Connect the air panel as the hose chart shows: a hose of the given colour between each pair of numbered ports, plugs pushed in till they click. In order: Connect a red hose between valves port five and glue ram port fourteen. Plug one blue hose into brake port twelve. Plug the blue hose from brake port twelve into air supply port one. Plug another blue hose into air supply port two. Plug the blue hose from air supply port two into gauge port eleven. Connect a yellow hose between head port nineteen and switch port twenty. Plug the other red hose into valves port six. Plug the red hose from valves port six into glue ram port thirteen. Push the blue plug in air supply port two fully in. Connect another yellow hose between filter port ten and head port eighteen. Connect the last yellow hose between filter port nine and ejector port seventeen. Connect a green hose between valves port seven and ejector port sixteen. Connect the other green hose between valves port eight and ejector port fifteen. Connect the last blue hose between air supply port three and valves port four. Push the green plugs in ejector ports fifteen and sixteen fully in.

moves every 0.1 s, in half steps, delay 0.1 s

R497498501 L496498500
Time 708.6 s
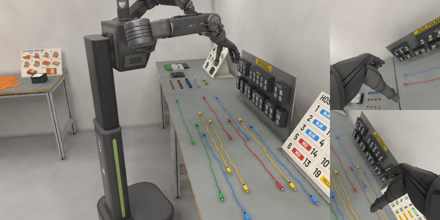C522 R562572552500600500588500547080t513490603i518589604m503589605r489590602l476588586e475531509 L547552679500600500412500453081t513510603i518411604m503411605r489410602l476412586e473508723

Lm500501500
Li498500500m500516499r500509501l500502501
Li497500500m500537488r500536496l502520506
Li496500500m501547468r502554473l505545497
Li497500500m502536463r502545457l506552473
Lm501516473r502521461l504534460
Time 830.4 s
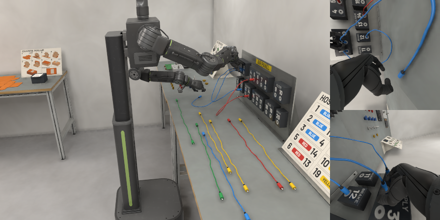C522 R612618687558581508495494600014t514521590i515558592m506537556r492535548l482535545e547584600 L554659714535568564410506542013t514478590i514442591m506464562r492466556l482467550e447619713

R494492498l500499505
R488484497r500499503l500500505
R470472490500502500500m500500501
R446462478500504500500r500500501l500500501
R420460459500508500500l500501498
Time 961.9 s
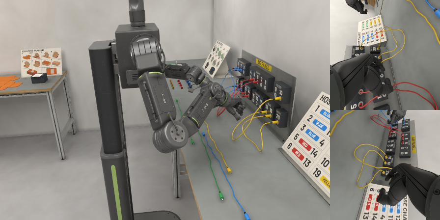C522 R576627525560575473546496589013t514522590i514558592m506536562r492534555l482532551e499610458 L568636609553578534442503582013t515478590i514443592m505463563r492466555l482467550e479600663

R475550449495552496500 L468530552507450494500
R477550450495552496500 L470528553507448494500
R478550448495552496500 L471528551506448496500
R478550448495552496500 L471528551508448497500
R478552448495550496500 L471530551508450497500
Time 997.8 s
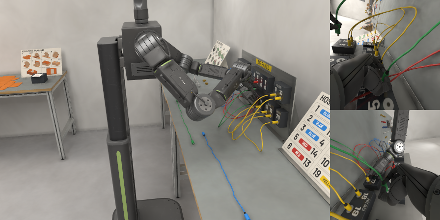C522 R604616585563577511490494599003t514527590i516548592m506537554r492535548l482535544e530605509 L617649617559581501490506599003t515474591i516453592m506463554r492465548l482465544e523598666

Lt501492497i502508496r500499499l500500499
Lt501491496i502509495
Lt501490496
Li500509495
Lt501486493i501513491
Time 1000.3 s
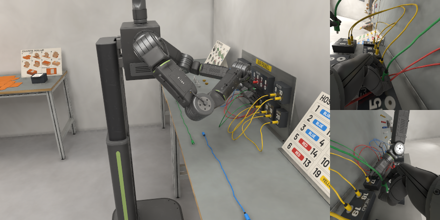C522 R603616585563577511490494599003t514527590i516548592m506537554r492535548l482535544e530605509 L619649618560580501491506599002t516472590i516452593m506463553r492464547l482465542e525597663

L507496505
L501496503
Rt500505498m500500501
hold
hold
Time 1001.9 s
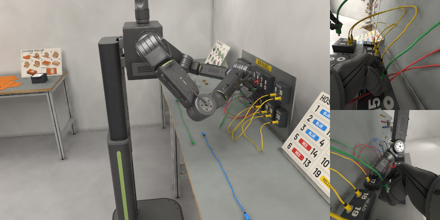C522 R604617585563577511490494599003t513527590i516548592m506537555r492535548l482535544e530605509 L617649618558581501490506599001t513471590i516453593m506463553r492464547l482465543e523598666

hold
L496500500t504482491i504519487m500499499r500500499l500499500
Lt504487494i503515491l500499499
Lt503489496i502513493
hold
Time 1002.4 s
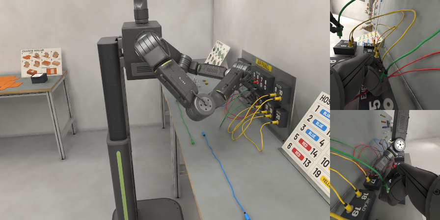C522 R604616585563577511490494599003t513527590i516548592m506537555r492535548l482535544e530605509 L615648618558581500490506599001t513471590i515453593m506462552r492464547l482465542e522598667

Ll500500501
hold
hold
L496498498
hold
hold
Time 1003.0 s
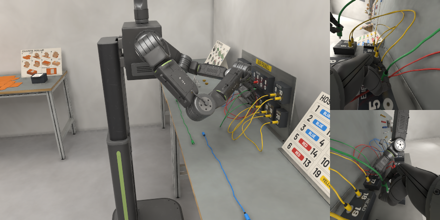C522 R604616585563577511490494599003t513527590i516548592m506537555r492535548l482535544e530605509 L615648618558581500490506599002t513472591i516453593m506462552r492464547l481464543e522598668

hold
L492496499
L486496498t502490496i501510494
L472496499t502491496
L460496503t502492497i500509495
L436486508501500498500t502493497i500508495
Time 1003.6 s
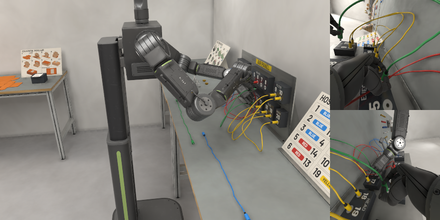C522 R604616585563577511490494599003t513527590i516548592m506537555r492535548l482535544e530605509 L613648618558581501490506599002t513472591i517453594m506462552r492464547l481464543e521599669

L411478516500500496500
L393468519500500494500m500501501
L383464521500500494500t502492497i502509495
L382462519500500494500t502491496i502510494
L389464508t502490496
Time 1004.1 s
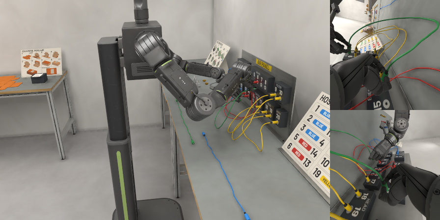C522 R604616585563577511490494599003t513527590i516548592m506537555r492535548l482535544e530605509 L595643621561579502490506599002t514473591i516453593m506462553r492464547l481464543e508599682

L414474478500502496500t501489495i502511493
L447486446
L490498433500500500500
L531508441498500504500t502491497i502509495m500500499
L570518466500500506500t501494498i501507496
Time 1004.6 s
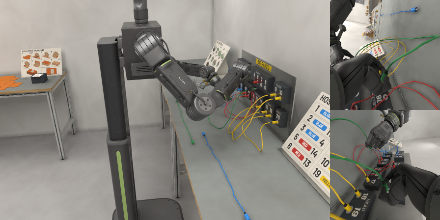C522 R604616585563577511490494599003t513527590i516548592m506537555r492535548l482535544e530605509 L583640615562578501491506599002t514473591i515453593m506463553r492464547l481464543e498601686

L600526489500500506500m500500501r500500501l501501501
L615528504500500506500t501492497i501508496m500500501
L615526508500500506500t502491496i502509495
L600520509t502490496
L581516507499500502500i502510494m500500499r500500499l500499499
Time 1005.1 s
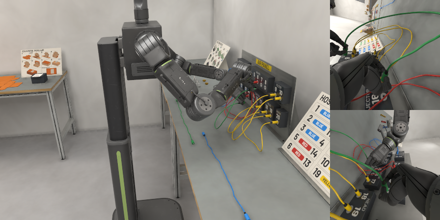C522 R604616585563577511490494599003t513527590i516548592m506537555r492535548l482535544e530605509 L601645613559581501491506599002t514473591i515453593m506463553r492464548l482465543e513601676

L563512509t502489495i502511493
L550508510
L533506514
L517502518
L505500519t501490496i502510494
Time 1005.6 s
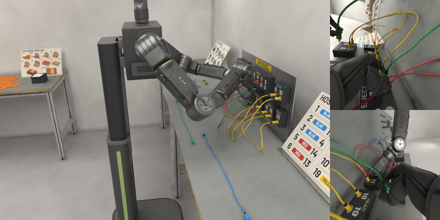C522 R604616585563577511490494599003t513527590i516548592m506537555r492535548l482535544e530605509 L615648615558581500491506599002t514473591i515453593m506463552r492464547l482464543e522598667

L499498519t501493497i502507496
Lt501494498m500500501r500500501l500501501
Li501507496
Lm500500502
hold
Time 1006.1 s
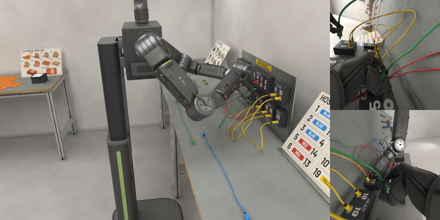C522 R604616585563577511490494599003t513527590i516548592m506537555r492535548l482535544e530605509 L615648618558581500491506599002t514473591i517453593m506463553r492464547l482465543e522598668

hold
L502502501502494496500
L504506502501488492500
L506506502
L508504501500492496500
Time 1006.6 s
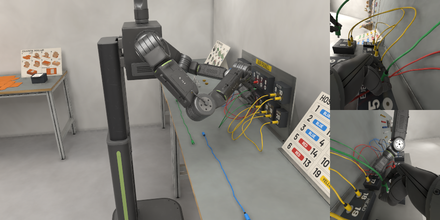C522 R604616585563577511490494599003t513527590i516548592m506537555r492535548l482535544e530605509 L616649618560580503487506599002t514473591i516453593m506463555r492464548l482465543e522598668

L508500501
L508498501
hold
hold
Lt501492497
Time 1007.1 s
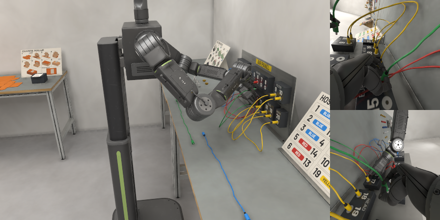C522 R604616585563577511490494599003t513527590i516548592m506537555r492535548l482535544e530605509 L617649618561579504485506599003t514473591i516453593m506463555r492464548l482465543e522599667

L500498500i501508496m500500499
Lt502491496i501509495
Lt502490495i501510494
Lt502487494i501513493
Lt503481489i503518487
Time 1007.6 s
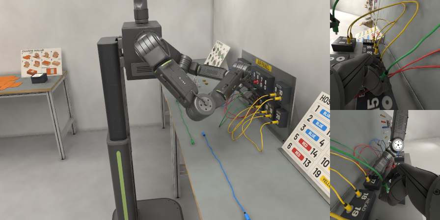C522 R604616585563577511490494599003t513527590i516548592m506537555r492535548l482535544e530605509 L617649618561579504485506599002t514473591i516453593m506463554r492464548l482465543e522599666

Lt504477486i504521483
Li504521483
Lm500500499r499500499
Ll500499499
hold
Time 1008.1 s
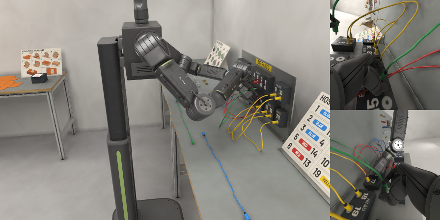C522 R604616585563577511490494599003t513527590i516548592m506537555r492535548l482535544e530605509 L617650618561579504485506599001t513471590i516454592m506463553r491464547l482465543e522599666

L501496498
L501494498
L504494500
L506494500
L508494501
L510496502
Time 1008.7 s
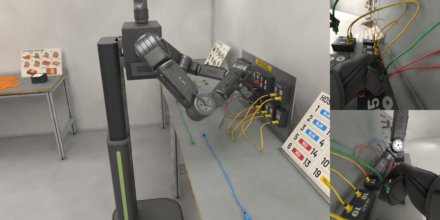C522 R604616585563577511490494599003t513527590i516548592m506537555r492535548l482535544e530605509 L618649618561579504485506599000t513471590i516454592m506463553r491464547l481464543e523599666

L511496505
L513496505
L515496506
L517496507
L519496506
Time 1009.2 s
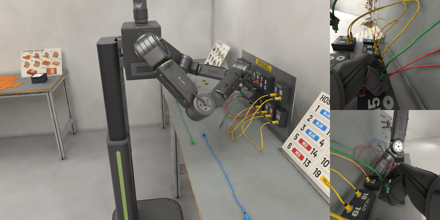C522 R604616585563577511490494599003t513527590i516548592m506537555r492535548l482535544e530605509 L619649618560580504485506599000t514471589i516454592m506463553r491464547l481464542e523598665

L520494504t503481489i504516487
hold
L518494503i504516486
L510494502t503480488i504517485
L503494499
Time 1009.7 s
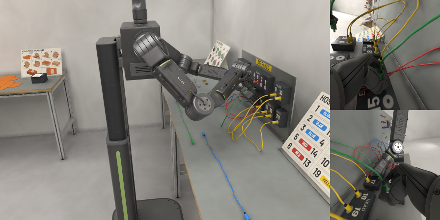C522 R603616585563577511490494599003t513527590i516548592m506537555r492535548l482535544e530605509 L619649618562578504486506599000t515467589i517460591m506462552r491464547l482465542e524598664

L501494498
Lt503480487
hold
Li504518484
hold
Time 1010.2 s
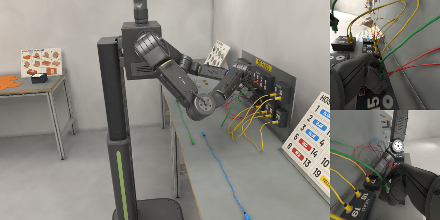C522 R604616585563577511490494599003t513527590i516548592m506537555r492535548l482535544e530605509 L619650618562579504485506599000t515467589i517460591m506462552r491464547l482465542e523599665

hold
Li504517484
Lt502486492i503510490m500500502r500500501l500500501
Lt500500499i499496498m500501506r500501503l501502504
Lt500510502i498484500m499501509r501503506l501502505
Lt500513502i498483500r500502507l500502507
Lt499513502i498484500m500500508r500501505l499501506
L503496497t499506500m500500503l499500505
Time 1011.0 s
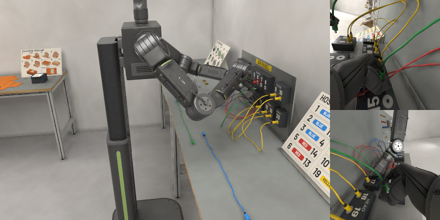C522 R604616585563577511490494599003t513527590i516548592m506537555r492535548l482535544e530605509 L619649619561579504485506599006t515474591i515447591m505464560r492467552l483467546e523599665

Lt500501499i500499500r500500502l499499505
Lt500499499i500502500l499499504
hold
Ll498499503
hold
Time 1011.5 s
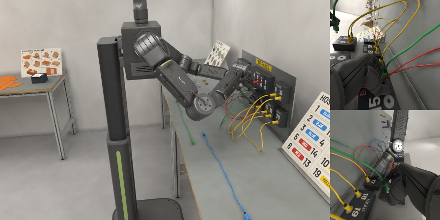C522 R604616585563577511490494599003t513527590i516548592m506537555r492535548l482535544e530605509 L619649618562579504485507599014t514479590i514442591m505464563r492466556l483468550e523599665

hold
L501498498502502501500l498499502
L496496498502506501500
L493496497503508499500
L488494497501510498500
Ll499499500
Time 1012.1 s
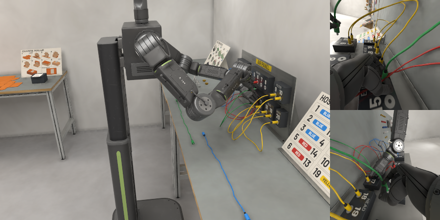C522 R604616585563577511490494599003t513527590i516548592m506537555r492535548l482535544e530605509 L619649618562578503487506599013t514479590i514442591m505464563r492467556l481467552e523599666

Ll499499500
Ll500500499
Ll501501498
hold
Ll502501499
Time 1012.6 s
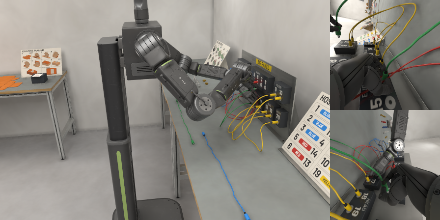C522 R604616585563577511490494599003t513527590i516548592m506537555r492535548l482535544e530605509 L618648618563578501490506599013t514479590i514442591m505464563r492467556l481467551e522599667

Lt500498500i500502500
Lt500495500i500505500l501500500
hold
Li500505500
Li500505500
Lt500498500i500505500
